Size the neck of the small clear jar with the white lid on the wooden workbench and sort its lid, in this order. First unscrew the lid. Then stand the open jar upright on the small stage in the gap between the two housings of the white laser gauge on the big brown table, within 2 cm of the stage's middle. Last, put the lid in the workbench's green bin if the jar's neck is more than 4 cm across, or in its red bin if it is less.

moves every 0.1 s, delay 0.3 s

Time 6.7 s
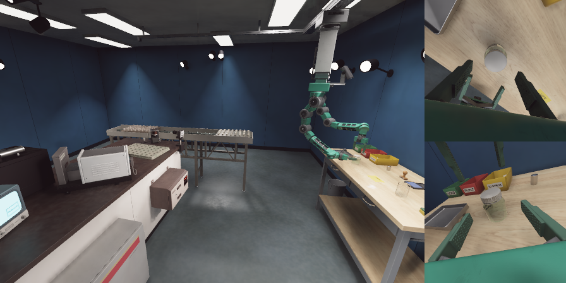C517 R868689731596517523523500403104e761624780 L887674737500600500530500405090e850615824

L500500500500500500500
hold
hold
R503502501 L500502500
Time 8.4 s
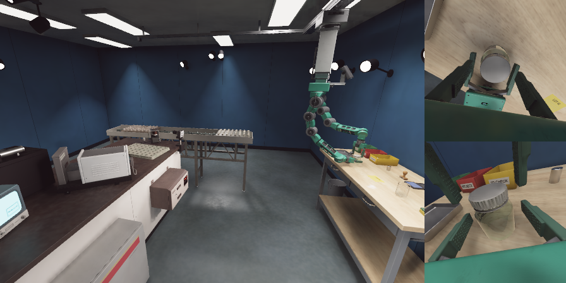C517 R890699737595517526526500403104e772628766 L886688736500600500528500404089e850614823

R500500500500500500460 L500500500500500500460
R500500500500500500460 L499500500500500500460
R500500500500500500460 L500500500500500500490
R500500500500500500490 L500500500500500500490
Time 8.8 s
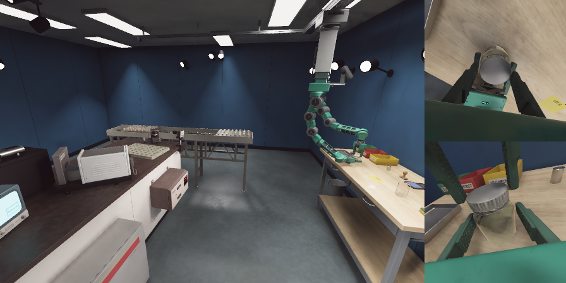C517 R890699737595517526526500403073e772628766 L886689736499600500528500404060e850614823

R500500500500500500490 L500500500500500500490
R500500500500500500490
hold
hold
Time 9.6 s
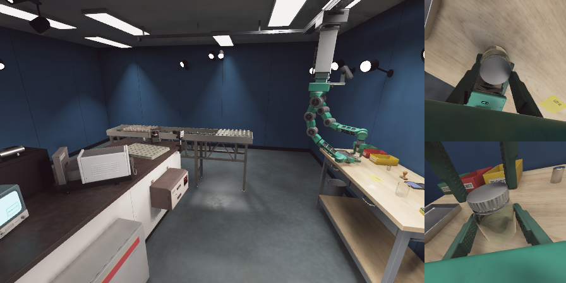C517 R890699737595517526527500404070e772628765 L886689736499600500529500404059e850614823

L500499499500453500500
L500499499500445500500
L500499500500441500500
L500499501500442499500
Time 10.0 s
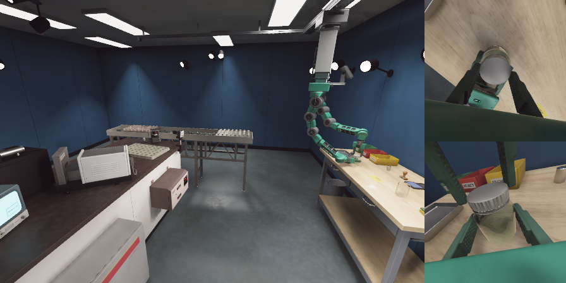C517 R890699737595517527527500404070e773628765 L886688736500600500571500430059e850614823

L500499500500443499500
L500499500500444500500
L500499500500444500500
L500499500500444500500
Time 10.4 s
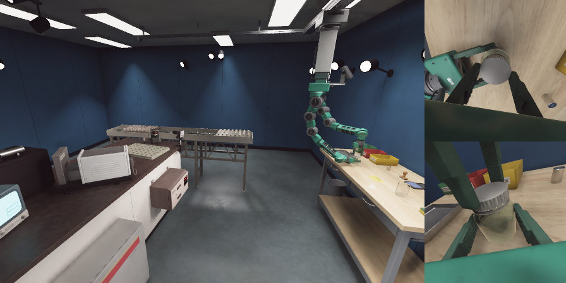C517 R890699737595517526526500403070e772628766 L886688736500600500600500503059e850614823

L500499500500443500500
L500498500500443500500
L500498500500443500500
L499498501500444500500
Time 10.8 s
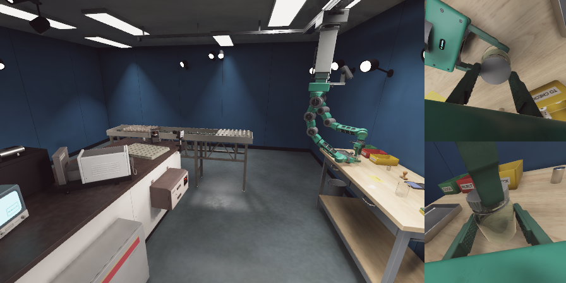C517 R890699737595517526526500403070e772628766 L886688736500600499576500565059e850614823

L499499501500444500500
L499499500500444500500
L500498500500444500500
L500498500500443500500
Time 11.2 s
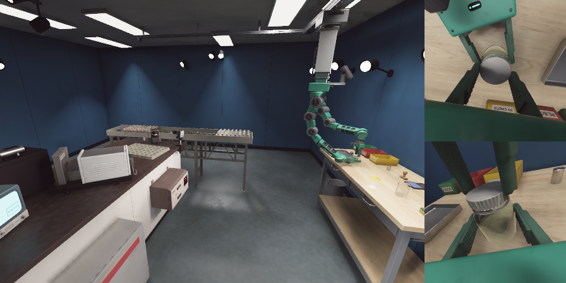C517 R890699737595517526526500404070e772628766 L886688736501600499507501600059e849615824

R501501500 L499498500500443501500
L499498500500443501500
L499498500500443500500
L499498500500443500500
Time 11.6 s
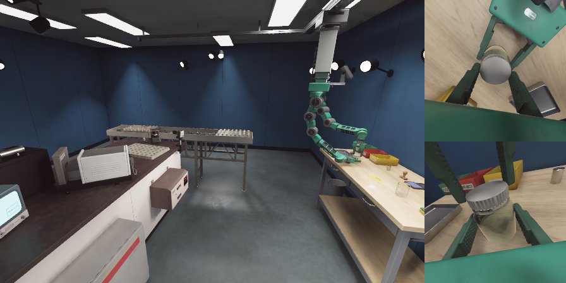C517 R890699737595517526526500403070e772628765 L886688736501600500428501569059e850615823

L499498500500443501500
L500498499500445501500
L500498499500447501500
L499497499500453500500
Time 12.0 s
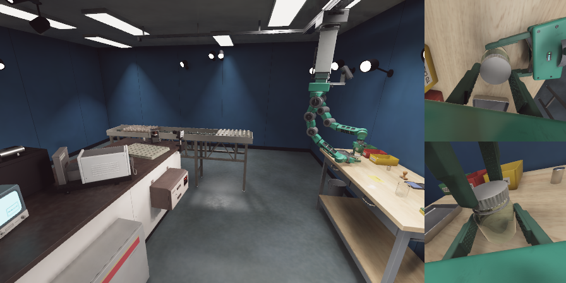C517 R890699737595517526526500403070e772628766 L886688736501600500400501497059e850615823

L499498500500465500500
L500500500500477500500
L500500500500489500500
L501500500500496500500
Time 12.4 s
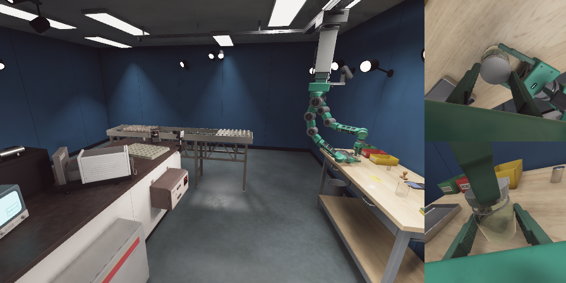C517 R890699737595517525526500403070e772628766 L886687736500600501418501443059e850614823

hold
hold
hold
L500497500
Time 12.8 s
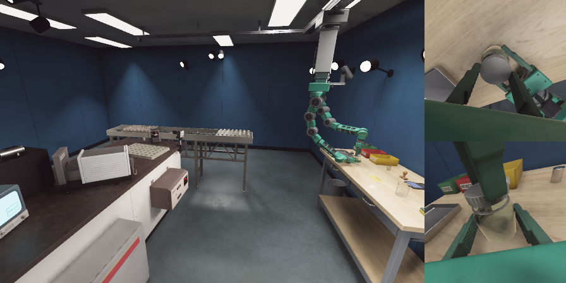C517 R890699737595518526526500403070e772628766 L886687736500600501422501438059e850614823

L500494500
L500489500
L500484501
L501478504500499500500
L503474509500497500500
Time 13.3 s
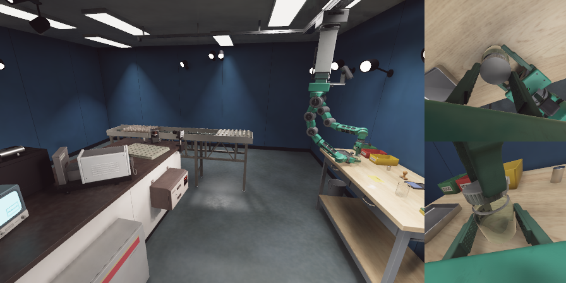C517 R890699737595518526526500403070e772628766 L886685736500600501422501438059e850614823

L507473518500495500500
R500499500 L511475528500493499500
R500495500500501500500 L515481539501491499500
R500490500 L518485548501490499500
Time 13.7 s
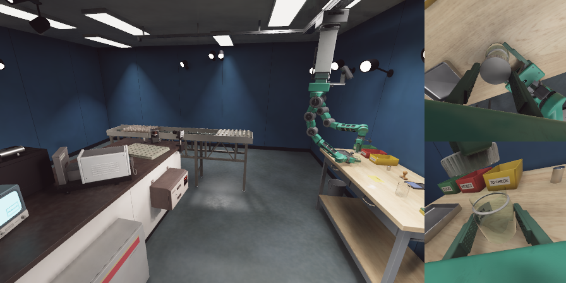C517 R890699737595517526526500403070e772628765 L888673741501600500425500434060e849616826

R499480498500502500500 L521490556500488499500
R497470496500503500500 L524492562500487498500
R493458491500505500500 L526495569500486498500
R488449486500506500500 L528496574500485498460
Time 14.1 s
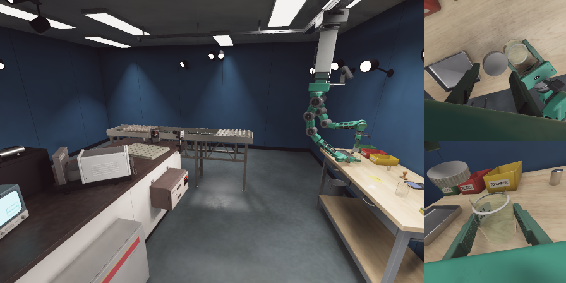C517 R890695737595518524525500403070e770627768 L894668758502600499434501425060e847622839

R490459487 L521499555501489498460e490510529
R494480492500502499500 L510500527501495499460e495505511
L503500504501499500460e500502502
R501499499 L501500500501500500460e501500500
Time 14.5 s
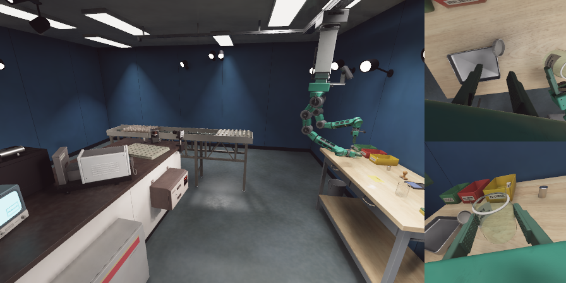C517 R886677732597518518518500402070e760624775 L904666785505600499449502414049e842627855

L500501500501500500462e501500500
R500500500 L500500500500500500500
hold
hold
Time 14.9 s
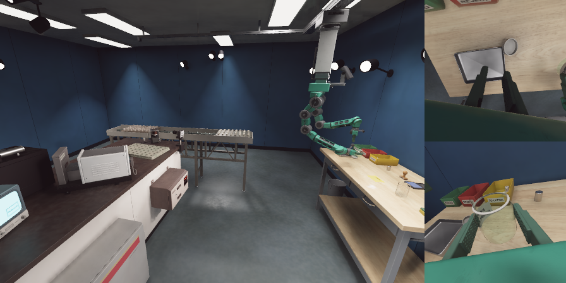C517 R886676732597517518518500402070e760624776 L904666785505600500449502414020e842628855

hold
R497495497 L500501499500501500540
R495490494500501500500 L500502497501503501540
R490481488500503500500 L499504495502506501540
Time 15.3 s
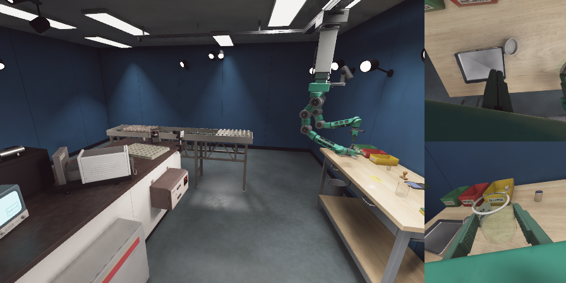C517 R886676732597517518518500402070e760624776 L904666785505600499449502414000e842628855

R484472482500504500500 L500506492503509501540
R476461473500505500500 L499509490504513502540
R470454465500506500500 L500511487505517503540
R462448455500507499500 L500514485507520504540
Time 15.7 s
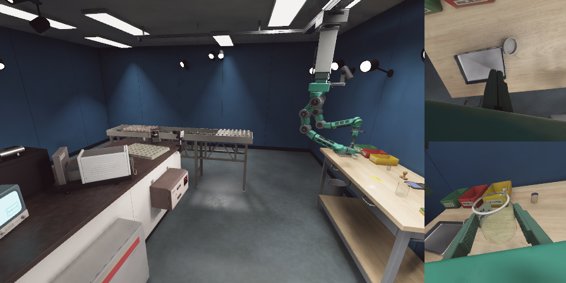C517 R883669727597518514515500401070e758623779 L904667783504600502443504418005e843627853

R455447448500508499500 L500515483507522504540
R449450442500509500500 L500516482507523503540
R446454439500509500500 L501517483507523503540
R444461437500509500500 L501518484508523504539
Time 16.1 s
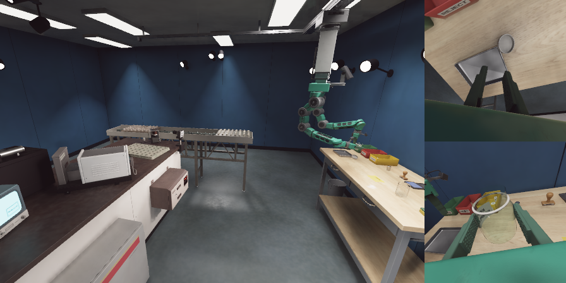C517 R865647707598517503504500400070e759619787 L904673777500599511420507440044e848625846

R442466434500509500500 L502518484508523504500
R440472433500509500500 L501518485507523504500
R439476432500509500500 L501519486507523503500
R439481431500510500500 L501519489506521503500
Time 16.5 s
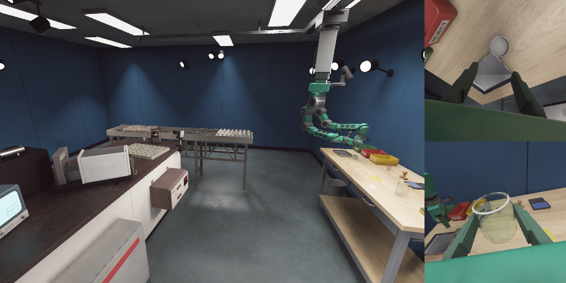C517 R843632682598518491491500400070e769619783 L905681770500598522405507469080e852621836

R439485431500510500500 L502518491506519503500
R443490436499509500500 L502516495505516503500
R449493443499508500500 L502514497504514502500
R458496454500506500500 L501512500503511502500
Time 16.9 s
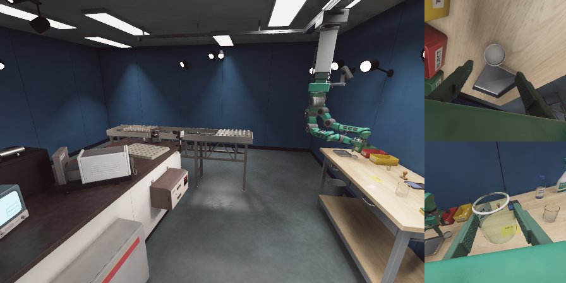C517 R822626658596518480480500402070e771620764 L905688766502595530400504495088e855616828

R467498464500505500500 L501510502503509501500
R478500475500504500500 L501506502502506501500
R486501484 L501504502501504500500
R494500492
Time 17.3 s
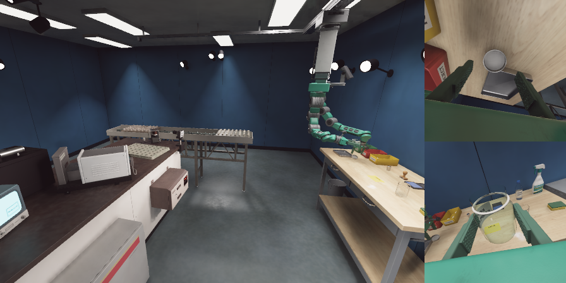C517 R803624637594517472471500404070e767618748 L906693766505594534401501513088e856613824

hold
hold
hold
L500503501
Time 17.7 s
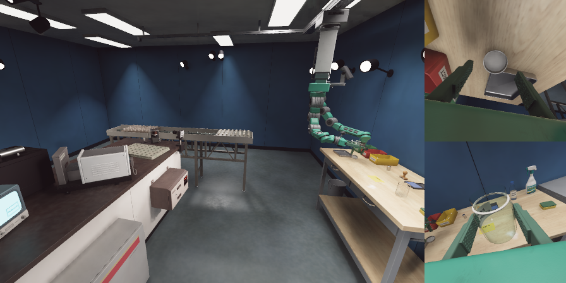C517 R801624634594517470470500405070e766617744 L906694766506594535401500516088e856614824

L500508502
L501515505501500501500
L502519507
L502520508
L501518507500500500460
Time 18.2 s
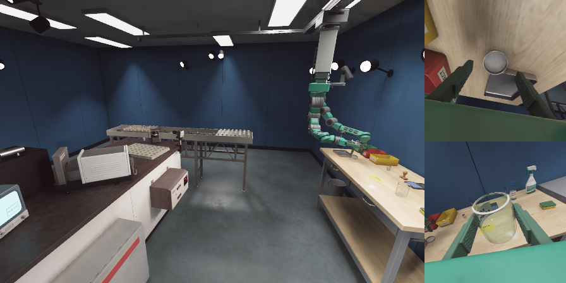C517 R801624634594517470470500405070e766617744 L906697767506593535401500516088e857613824

R499500500 L501512505500500500460
L501507502500500500460
L500504501
L499502501500500500460
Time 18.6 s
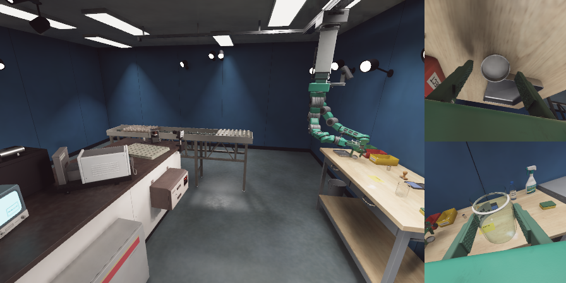C517 R801624634594517470470500405070e766617744 L906703770505593536401499515088e858613824

L500500500500500500460
L500500500500500500460
L500500500500500500490
L500500500500500500490
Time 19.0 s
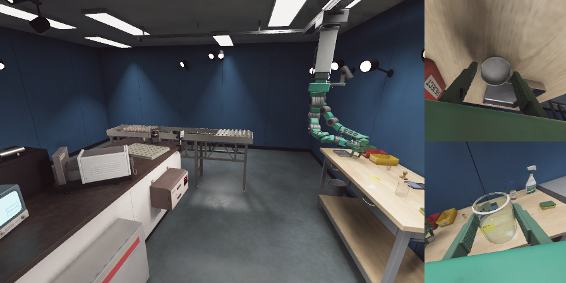C517 R801624634594517470470500405070e766617744 L907705770505593536401499515060e858613824

L500500500500500500490
hold
hold
L500496499
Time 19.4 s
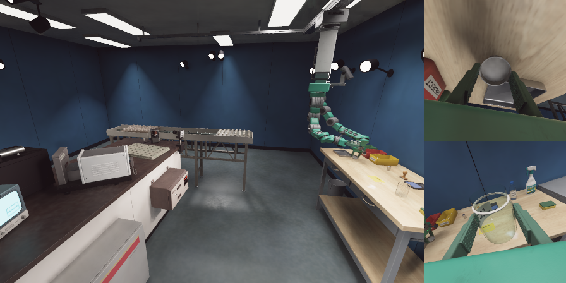C517 R801624634594517470470500405070e766617744 L907705770505593536401499515059e858613824

L500491499
L501484502500499500500
L503478509500497499500
L506473519498491498500
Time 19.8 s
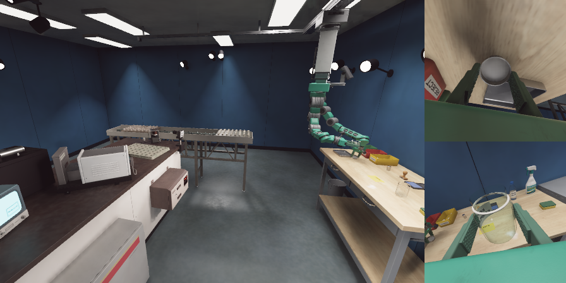C517 R801624634594517470470500405070e766617744 L907703770505593536401499515058e857613824

L509471530497485496500
L512470542496480495500
L515469552496476494500
L519471564495472494500
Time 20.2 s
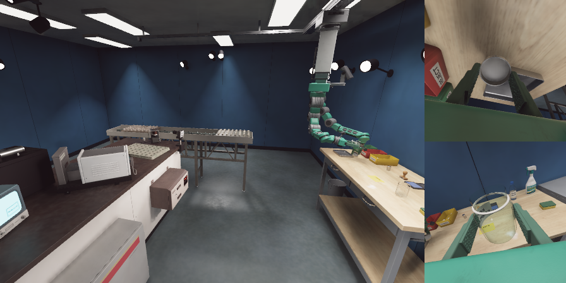C517 R801624634594517470470500405070e766617744 L909693777504594533400503504058e854619833

R500500500500501500500 L522472572495469493500
L523475578494467492500
L524477580494466492500
L524481580494467492500
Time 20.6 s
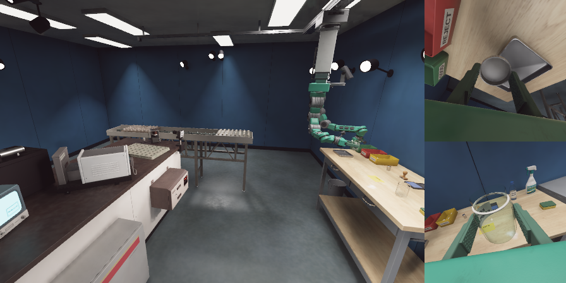C517 R801624634594517470470500405070e766617744 L915681801501596527406510468058e848626851

L525482581495467492500
L525485581495467492500
L526487581494466492500
L527489583494466492500
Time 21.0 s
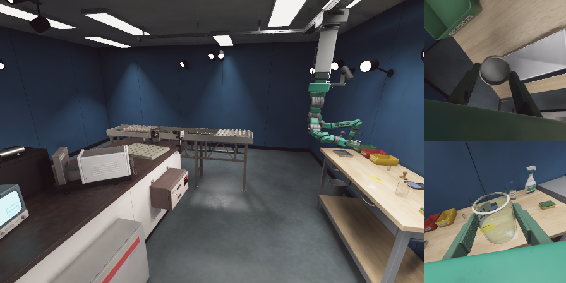C517 R801624634594517470469500405070e766617744 L923674828502598519427514433058e840628863

L527490584494466492500
L527492584494467491500
L526493582494468491500
L524495577495470492500
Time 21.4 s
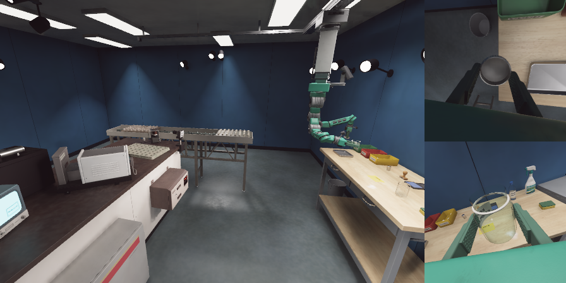C517 R801624634594517470469500405070e766617744 L934668865505599511473512405058e840629867

L523496569495473493500
L519498557496477494500
L514499545497482495500
L510500531498488497500
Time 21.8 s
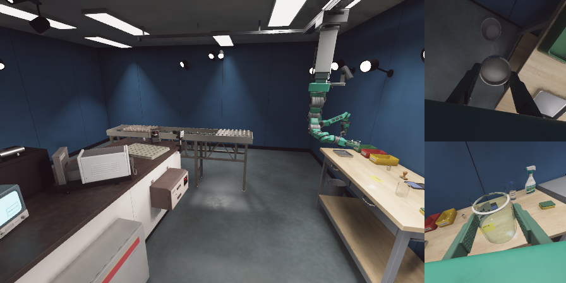C517 R801624634594517470469500405070e766617744 L942666892512599507510506401058e846628871

L506500519499492498500
L503500509
hold
hold
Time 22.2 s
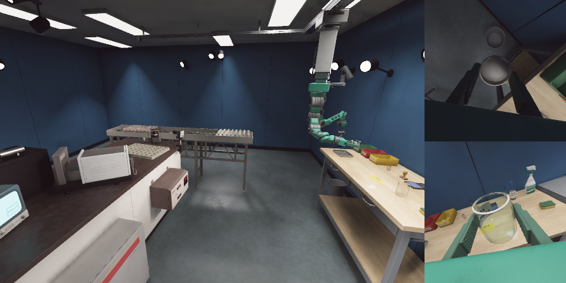C517 R801624634594517470469500405070e766617744 L947665908516599505532500405058e851627875

hold
B499499500
B497497499
B494493497
B490489496
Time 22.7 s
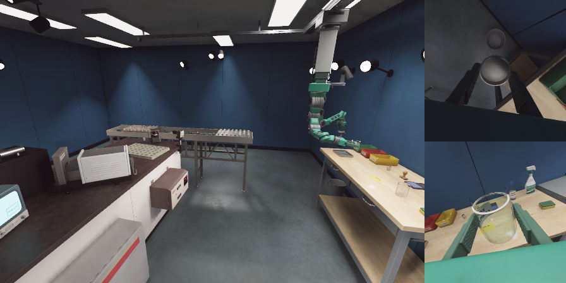C517 R800624634594517470469500405070e766617744 L947665910517598506534500406058e851627875

B487485495
B483481493
B480478492
B477475491
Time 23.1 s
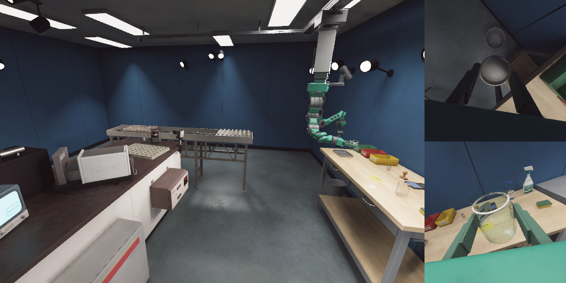C517 R793624632593517469468500405070e759617743 L943665906516598506533500405058e846627873

B475472490
L500500500 B472468489
B469466488
B466463486
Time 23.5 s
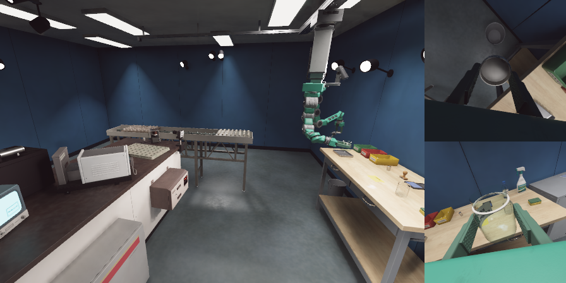C517 R774624628592517466466500406070e743617740 L931665898517598505530500405058e833627867

B463460485
B461457485
B460455484
B458453483
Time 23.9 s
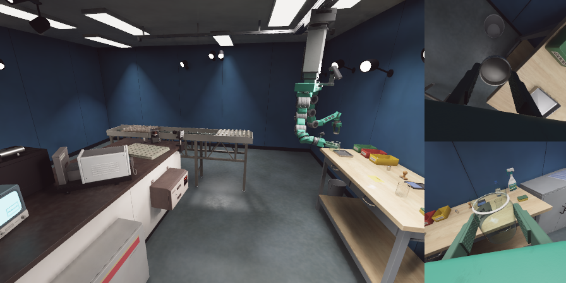C517 R741624622591517462461500408070e719617736 L911665885517598504526500403058e815627859

B455452482
B454450482
B453449482
B452448481
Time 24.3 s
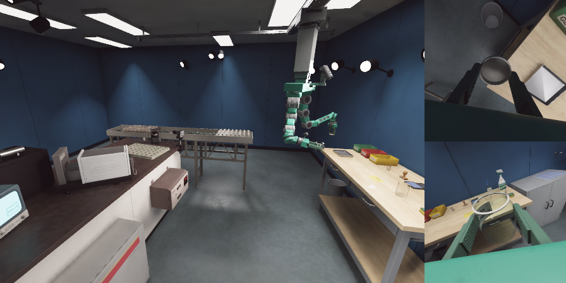C517 R709624618589517458457500410070e689617732 L891665872517598504521500402058e790627851

B451446480
R500500500 B450446480
B450446481
B450446481
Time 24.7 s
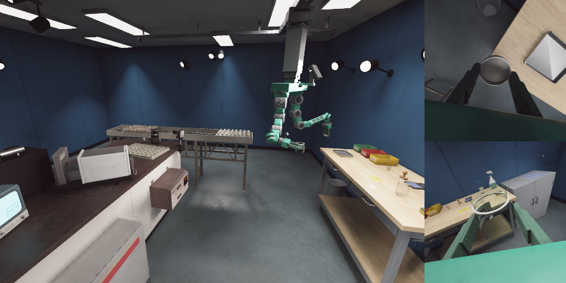C517 R667624615586517453452500412070e654617730 L864665858517598503515500401058e762627842

B450445480
B451446480
B451447481
B452448481
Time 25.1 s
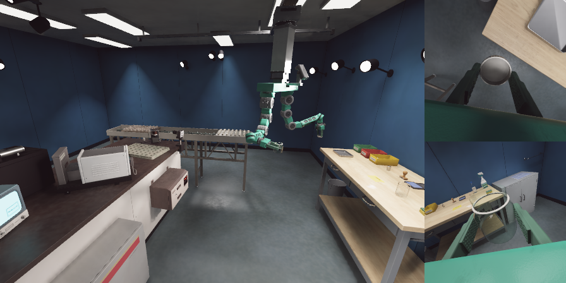C517 R619624614583517447446500416070e618617730 L831666843517598501509500400058e733627835

B453449481
B454449481
B456451483
B458454484
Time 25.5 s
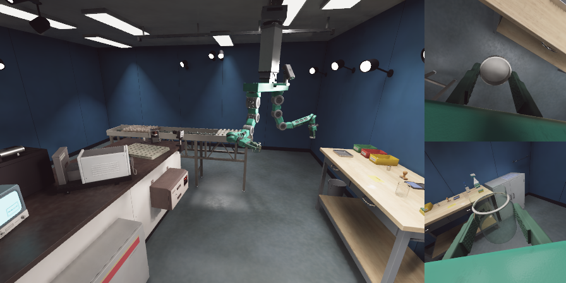C517 R577624616580517442441500419070e583617732 L803665833517598500503500400058e704627830

B460456484
B461458484
B463460485
B466463487
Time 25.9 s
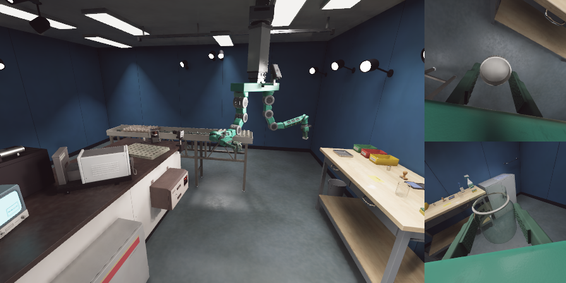C517 R541624620577517438437500422070e552617735 L777665825517598500498500400058e678627827

B469466488
B472468489
B475471490
B478475491
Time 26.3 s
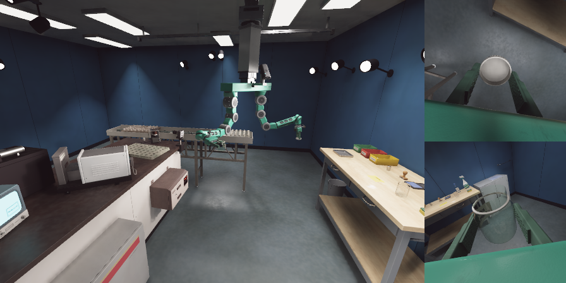C517 R513624624574517435434500425070e527617739 L757665820517598499494500400058e657627826

B480479492
B483482493
B487486495
B491489496
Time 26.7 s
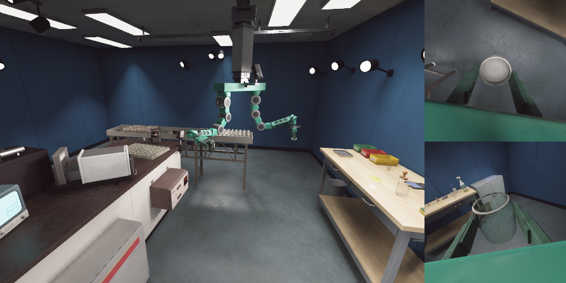C517 R496624627573517433432500426070e510617742 L745666817517598498491500400058e643627826

B494493497
B497496499
B499498500
B498495499
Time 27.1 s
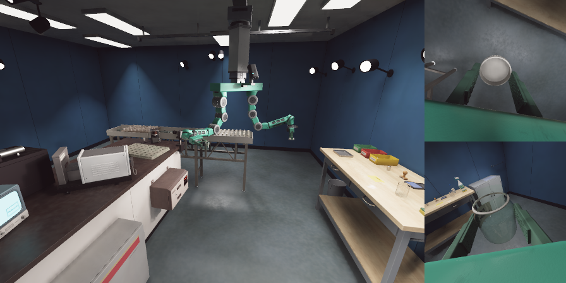C517 R487624629572517432431500427070e503617744 L738666815517598498490500401058e636627825

B497490497
B495484495
B494479494
B492475493
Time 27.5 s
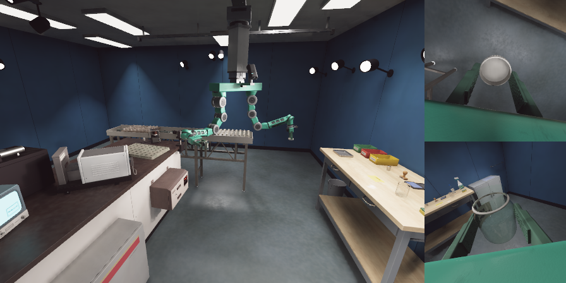C517 R484624629571517432431500428070e501617744 L736665814517598498490500401058e634627825

B491471492
B490466491
B489462490
B487458488
